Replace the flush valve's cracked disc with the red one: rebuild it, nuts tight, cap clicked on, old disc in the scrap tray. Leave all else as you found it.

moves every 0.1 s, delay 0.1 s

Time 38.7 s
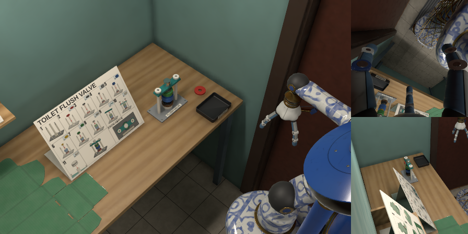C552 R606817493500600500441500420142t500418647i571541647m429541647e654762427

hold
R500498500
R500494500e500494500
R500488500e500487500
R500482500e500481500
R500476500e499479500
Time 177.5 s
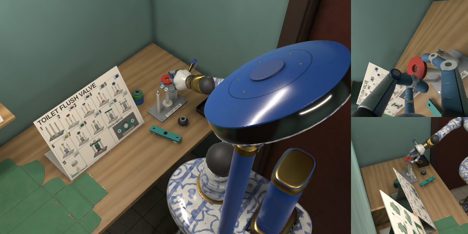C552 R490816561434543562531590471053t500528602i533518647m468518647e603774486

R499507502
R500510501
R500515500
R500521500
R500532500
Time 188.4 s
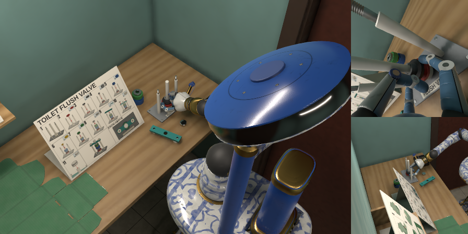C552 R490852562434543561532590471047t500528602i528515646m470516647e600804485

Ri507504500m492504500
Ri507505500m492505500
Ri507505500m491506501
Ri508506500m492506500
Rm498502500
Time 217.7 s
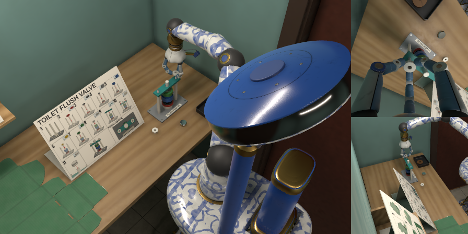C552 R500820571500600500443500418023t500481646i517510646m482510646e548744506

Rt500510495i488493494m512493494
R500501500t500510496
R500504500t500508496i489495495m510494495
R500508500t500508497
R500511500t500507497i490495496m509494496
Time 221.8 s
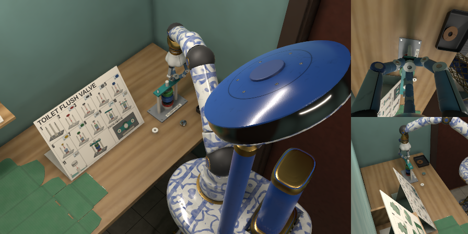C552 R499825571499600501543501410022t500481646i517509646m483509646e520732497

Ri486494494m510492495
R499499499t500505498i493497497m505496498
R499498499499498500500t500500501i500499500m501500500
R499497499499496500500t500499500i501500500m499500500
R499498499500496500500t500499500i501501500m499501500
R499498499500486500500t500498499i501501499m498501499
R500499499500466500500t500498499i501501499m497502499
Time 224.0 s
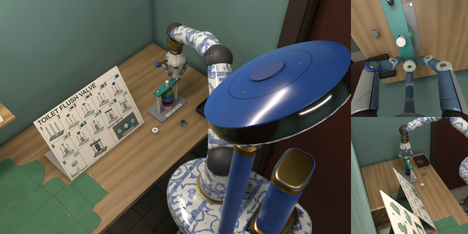C552 R499824571500600501495499600038t500473646i524514647m477514646e536736502

R500500500500445500500
R500500500500445500500
R500500500500446500500e511508505
R500500500500446500500
R500500500500445500500
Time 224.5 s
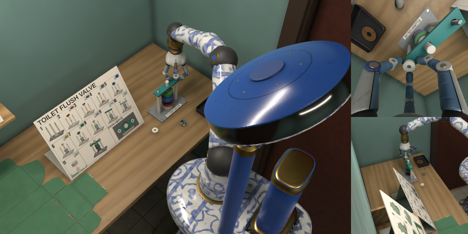C552 R499824571500600500413500550038t500473646i524514647m477514646e541739504

R499500500500445500500
R500501500500446500500e509510505
R501501500500446500500
R501501500500445500500
R499500500500457500500
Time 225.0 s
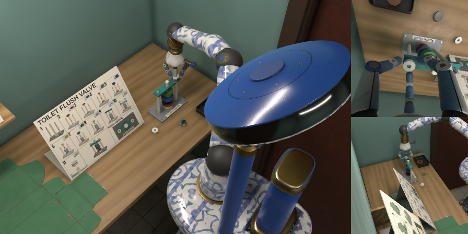C552 R499825571500600500416500446038t500473646i523513647m477514646e546744506

R499501500500478500500
hold
hold
hold
R500499500501502500500t500504500i496497500m504497500
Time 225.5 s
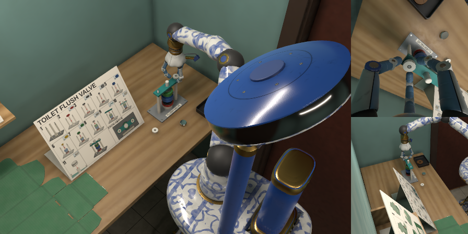C552 R499825571500600500443500418038t500473646i523513647m477514646e547745507

R500499500500503500500
R501500500500503500500t500504500i495497500m504497500
R500500500500503500500t500504501i496498500m504498500
R500500500500503500500t500504501
R500500500500506500500t500502499i495498498m504498498
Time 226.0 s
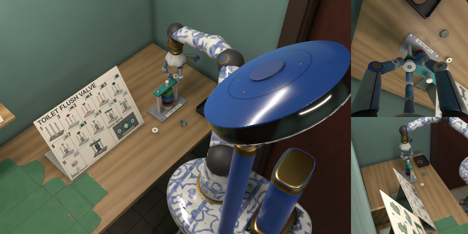C552 R499825571500600500440500420027t500478646i518510647m482510647e547745507

R500500500500523500500t500505497i490495495m508495496e498499500
R500500500500543500500t500507496i489494494m509494495
R500499500500553500500t500508496i488494494m510494495
R500499500500554500500t500509496i487493493m512493494
R500499499500554500500t500510495i485492492m513492493e493493497
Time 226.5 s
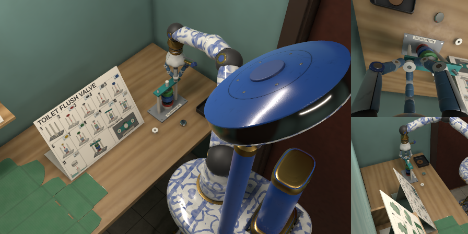C552 R499825571500600500408500461023t500480646i517509646m484509646e545743506

R500499499500554500500m514491493
R500499499500555500500
R500499499500555500500
R500499499500554500500m514492492
R500499499500554500500e492495497
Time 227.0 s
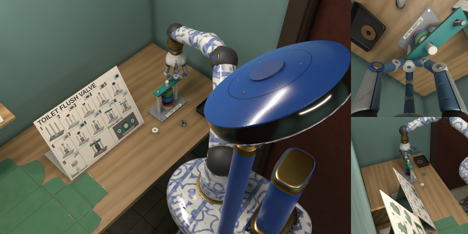C552 R499825571500600500412500548022t500480645i516509646m484509646e540739504

R500499499500555500500
R499499499500555500500
R499499499500555500500
R499499499500554500500
R499499499500554500500e492495496
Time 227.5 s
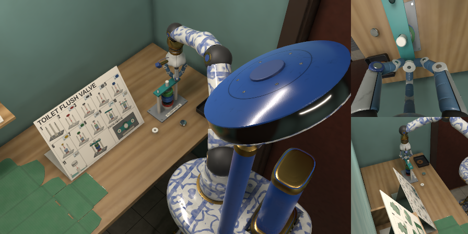C552 R499825571500600500502500600022t500481645i516509646m484509646e535736502

R499499498500554500500
R499499498500555500500
R499499499501554500500
R499498499501554500500
R499498499500554500500e490498496
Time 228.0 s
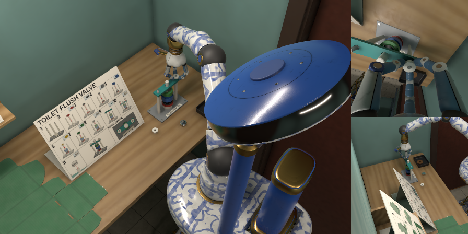C552 R499825571500600500585500553022t500481645i516509646m484510645e529734500

R499499499500555500500
R499499499500554500500
R499498499500554500500
R499498499500554500500
R499498499501554500500i484492492m513490493e490498497
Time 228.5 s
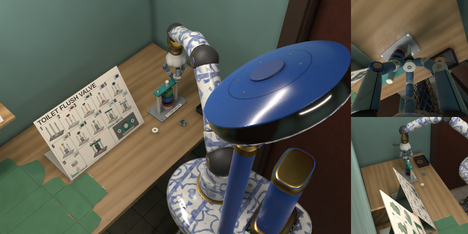C552 R499825571500600500591500458022t500481645i517509646m485510645e523733498

R499498499501551500500
R499498500500533500500
hold
R499499500500502500500
hold
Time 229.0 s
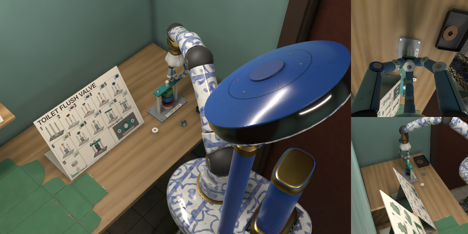C552 R499825571500600500544500410022t500480645i517509646m485509645e519733497

hold
R499497500500498500500t500507497i487494494m510493495
R499496500500497500500t500502499i496498498m503498498
R499496500500496500500t500499500i501500500m499500500
R499497500500493500500t500499500i501500500m499501500
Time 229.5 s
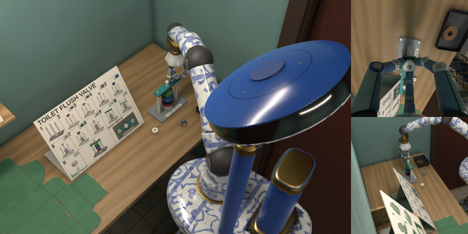C552 R499825571500600500545500410023t500480645i518509646m484509646e519733497

R500498500500476500500t500498500i501500500m499501500
R501500500500457500500t500497500i501500499m498501500
R501500500500447500500t500497500i502501499m497502500
R500500500500445500500t500499500
R500500500500445500500t500499500i503502500m497502500
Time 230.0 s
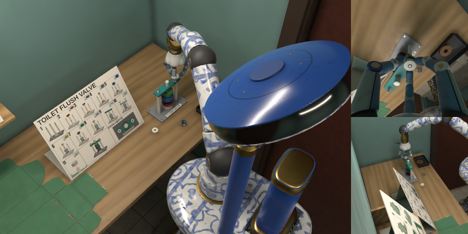C552 R499824571500600500584500446030t500476645i520511646m482511646e522732498

R500500500500446500500t500498500m497502500
R500500500500445500500t500498501m497501501
R500500500499446500500t500498501m498501501
R501500500499445500500e515504505
R500500500500445500500i500501500
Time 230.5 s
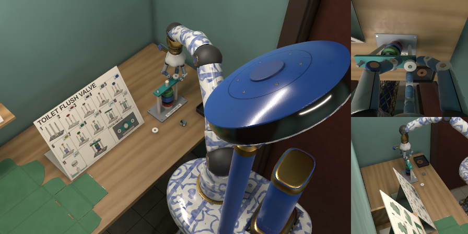C552 R499824571500600500591500541037t500474646i523513646m478513647e527733499

R500500500500445501500m499500500
R500500500500446500500
R500500500500446500500
R500500500499445500500
R500500500499446500500e513507505
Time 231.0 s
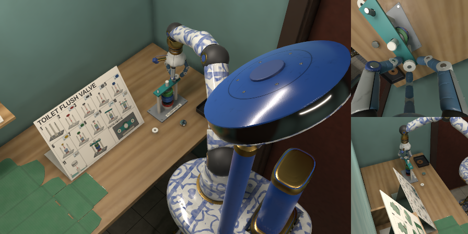C552 R499824571500600501515499599038t500473646i523514646m477513647e533735501

R500500500500446500500
R500500500500445500500
R500500500500445500500
R500500500500446500500
R500500500500446500500e512508504
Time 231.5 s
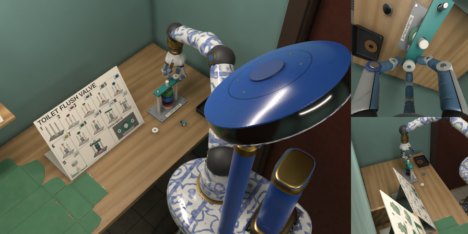C552 R499825571500600500425500566038t500473646i523514646m477513647e539738503

R500500500500446500500
R501500500500445500500
R500500500500445500500
R500501500500445499500
R500502500500446499500e509510505
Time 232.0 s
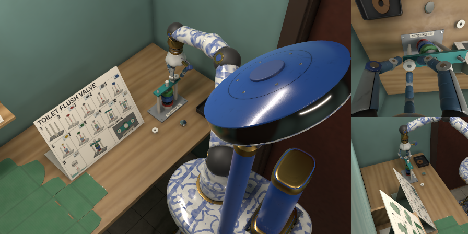C552 R499824571499600500402499482038t500473646i523513646m477513647e544741505

R500501500500449500500
R501501500500467500500
hold
hold
hold
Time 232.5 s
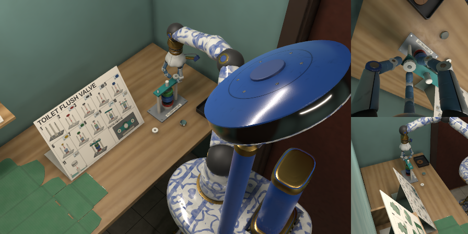C552 R499825571500600500443500418038t500473646i523513646m477513647e547745507

R500499500500501500500t500502500i499499500m503499500
R500499500500502500500t500505500i497498500m505498500
R500500500500503500500m505498500
R500500500500503500500t500505500i497498500m505497500
R500500500500503500500i497498500
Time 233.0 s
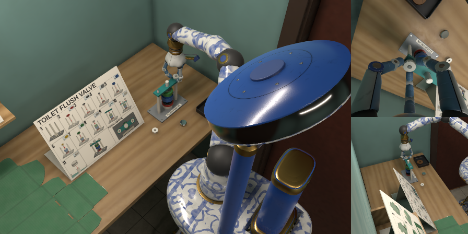C552 R499825571500600500440500420029t500478646i521512646m481511647e547745507

R500500500500506500500i497498500
R500500499500524500500t500502499i498499499m504497498
R499500499500543500500t500506497i494497497m508495496
R500500499500553500500t500510496i489495495m512492494
R500499500500554500500t500511495i488494494m513492493e494495497
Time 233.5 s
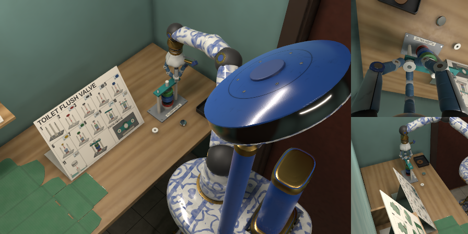C552 R499825571500600500412500452024t500480646i518510645m484510646e545743506

R500499499500554500500t500512495i488494494m514491492
R500499499500555500500t500512494i487493493m515491491
R499499499500555500500
R499499499500555500500i488493494
R499499499500554500500
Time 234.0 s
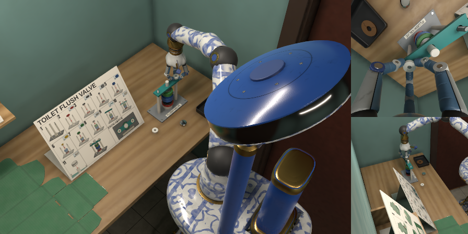C552 R499825571500600500412500548022t500481646i517510645m484509646e541739504

R499499499500554500500e493495496
R499499499501554500500
R499499499500554500500
R499499499500555500500
R499499499500555501500
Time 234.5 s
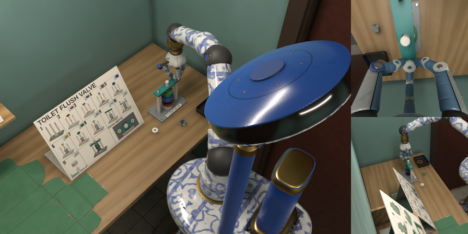C552 R499826571500600500492500600022t500481645i517510645m484510646e535736503

R499499499501555500500
R499499499500554500500e491496496
R499498499500554500500
R499498500500554500500
R499499500501555500500m514489491
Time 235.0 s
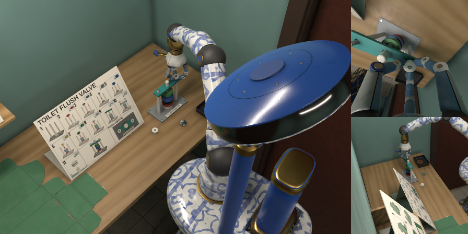C552 R499825571500600500579500561022t500482645i517510645m484510646e530734501

R499499499501554500500e490497497
R499498499500554500500
R499498500500554500500
R499498500500554500500
R499498499500554500500
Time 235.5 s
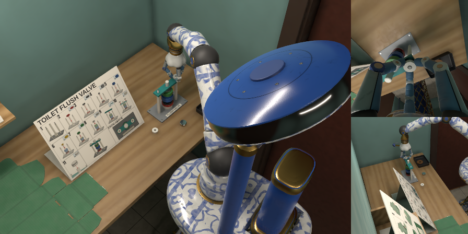C552 R499826571500600500595500468022t500481645i517510645m484510646e524733499

R500498499500555500500e490498496
R500498499500551499500
R500498500500532499500
R500498500500513500500
hold
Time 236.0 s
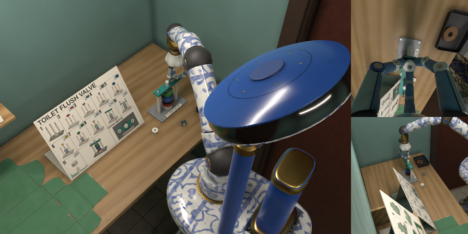C552 R499826571500600500544500410022t500481645i518509645m485509645e518733497

Rt500507497i491496496m508493496
hold
hold
R500498499m509492495
R500497499
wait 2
R500496499500499500500t500507497i493496496m508494496
R500495499500498500500t500502499i497499499m503498499
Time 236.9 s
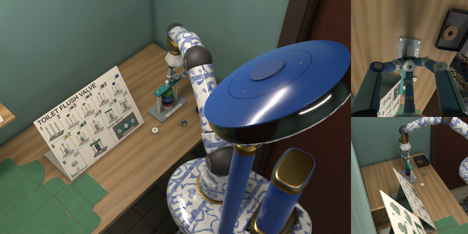C552 R499825571500600500544500410023t500480646i518510646m484509646e518733497

R499495499500497500500t500499500i501500500m499500500
R500496499501494500500t500499500i501501500m499501500
R500499500500476500500t500498500i501501500m498501500
R500501500500457500500t500498500i501501500m498502500
R500501500500448500500t500496500i503502500m496502500
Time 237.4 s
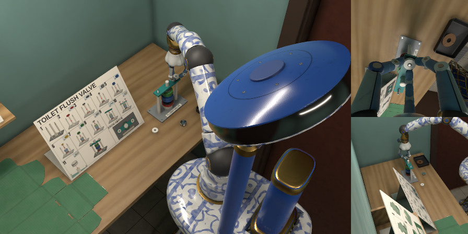C552 R499824570500600500565500424028t500478646i520511646m482510646e519732497

R500500500500446500500t500497500e514501504
R500500500500445500500m496502500
R501500500500445500500t500499500
R500500500500445500500t500499500i501501500
R500500500499446500500m499501500
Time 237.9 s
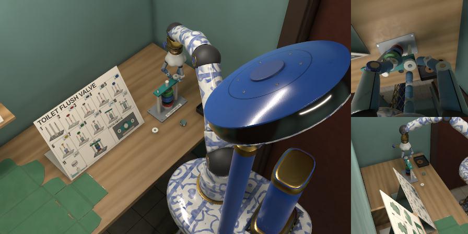C552 R499824571500600501599500513036t500474646i522513646m478512646e525732498

R500500500499446500500e514504505
R500500500500445500500
R500500500500445500500t500499500
R500500500500445500500
R500500500500446500500
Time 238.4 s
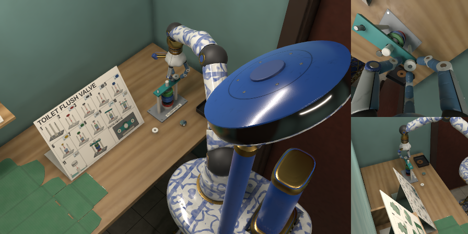C552 R499824571500600500543499590038t500473646i523514646m477513646e531734501

R500499500499446500500
R500500500499446500500e513507505
R500500500500445500500
R500500500500445500500
R500500500500445500500
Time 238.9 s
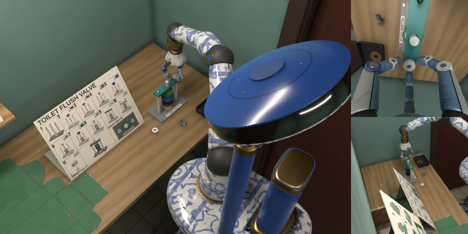C552 R499824571500600501448499585038t500473646i523514646m477513646e537736503

R500500500499446500500
R500500500500446500500e512508505
R500500500500445500500
R501500500500445500500
R500500500500445500500i501500501
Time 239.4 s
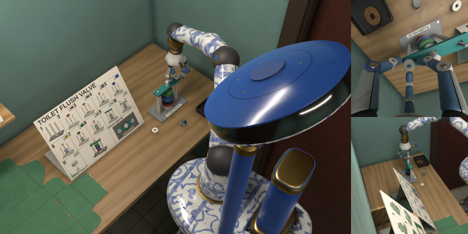C552 R499824571500600500400500503038t500473646i522513646m477513646e543740505

R500501500500446500500
R500501500500446500500e509510504
R500501500500449500500
R500501500500467500500
hold
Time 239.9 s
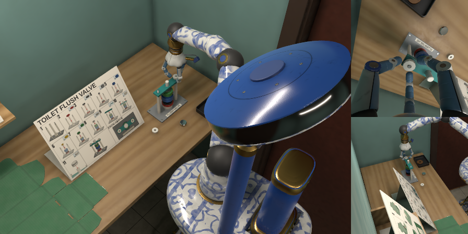C552 R499825571499600500439500421038t500473646i523514647m477513646e547744507

hold
hold
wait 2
R500501500
hold
hold
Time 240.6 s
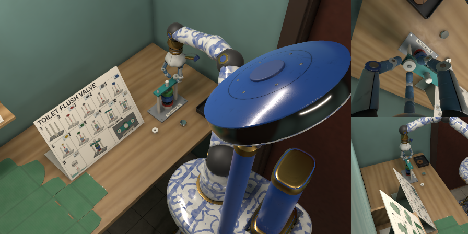C552 R499825571499600500442500418038t500473646i523514647m477513646e547745507

hold
Rt500504500i495497500m504498500
R500500500500502500500
R500500500500503500500t500504500i495497500m504498500
R500500500500503500500t500504500i496498500m504498500
R500500500500502500500t500504500m503498500
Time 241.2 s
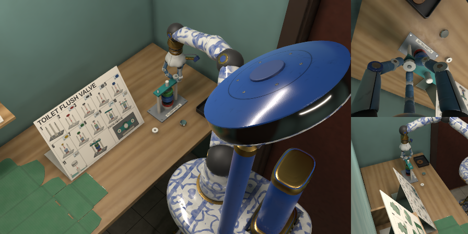C552 R499825571499600500440500420029t500477646i519511647m481511646e547745507

R500500500500506500500t500504499i493496497m506497498
R500500500500524500500t500508496i487492493m511493494
R500500500500543500500i486492492m511493493e495494498
R499500500500552500500t500510495i482493490m513492492
R500500500500554500500t500512494i480495490m516491491
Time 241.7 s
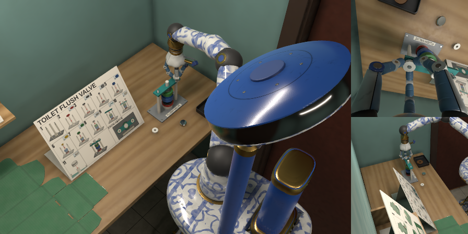C552 R499826571500600500412499452023t500480646i517507646m484509645e546743506

R500499499501555500500t500514493i478494489m518490489
R500499499500555500500t500516492i477492487m520488487e492493496
R500499500500554500500t500517491i475490485m523487485
R500498500500554500500m524487485
R500498500500555500500
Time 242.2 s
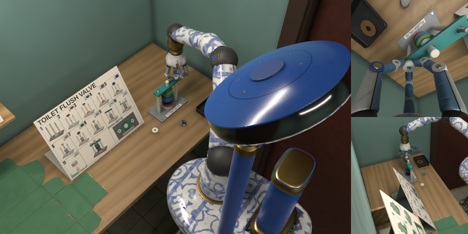C552 R499826571500600500412500548021t500481645i516508645m483509645e541739504

R500499499500555500500e491495497
R500499499500555500500
R500498499500554500500
R500498499500554500500
R500498499500555500500
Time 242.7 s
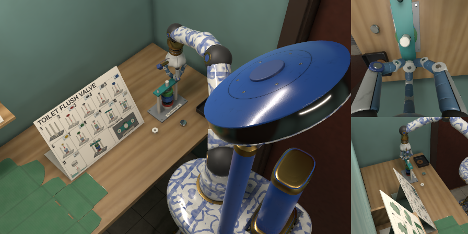C552 R499826571500600500492500600021t500481645i515509645m483509645e535736502

R500499499500555500500e491496497
R500498499500554500500
R500498499500554500500
R500498499500554500500
R500498498500555500500
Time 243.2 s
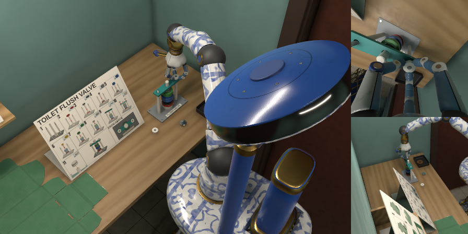C552 R499826571500600500579500561021t500482645i516509645m483509645e530734501

R499498498500554500500e490497496
R499499498500555500500t500516492i474491484m524486484
R500499499500555500500i472493484m522484484
R500498499500554500500i471496484m520480484
R500498499500555500500i470497484m519479484e489498496
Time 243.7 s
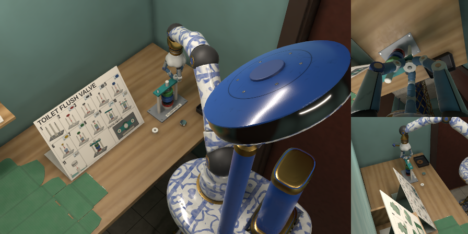C552 R499826571499600500595501467021t500482644i518504645m487514645e524733499

R499498498500555500500i470498484m518478484
R500499498500552499500i469501485m519477484
R500498498500533499500t500515493m518476484
R498499498500513500500t500516492i470501485m516475485
R498499498i471503486m515473485
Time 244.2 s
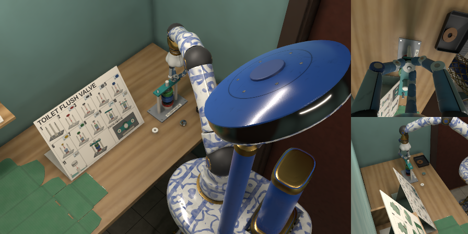C552 R499826571500600501544501410021t500482645i516503645m488515645e518733497

hold
Rt500512494i477501489m514480488
Rt500504498i493500497m505493497
Rt500499500i501500500m499500500
Rt500499500i500501500m498500500
Rt500499500i500502500m497500500
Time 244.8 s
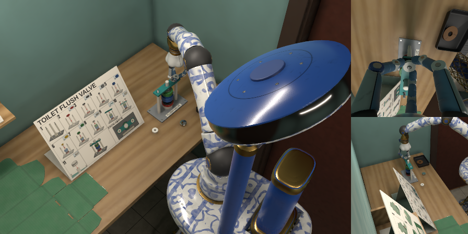C552 R499825571500600501543501410025t500480645i520503645m488516645e518733497

R499499499t500498500i499503500m497501500
Rt500495500i503506500m495501501
Rt500494501i505508500m493499501
Ri505508500m493498501
Ri502506501m495498501
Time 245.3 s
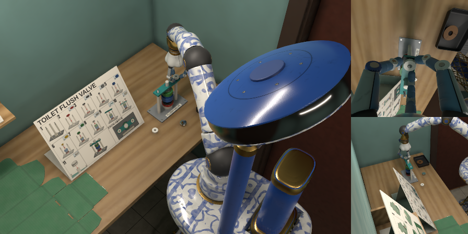C552 R498825571500600501543501410035t500474646i524509646m481516646e517732497

Ri499503501m497499501
Rm497499501
Rt500499500m497499500
R500499500m497499500
R500497500m496498501
R499492500m496499501
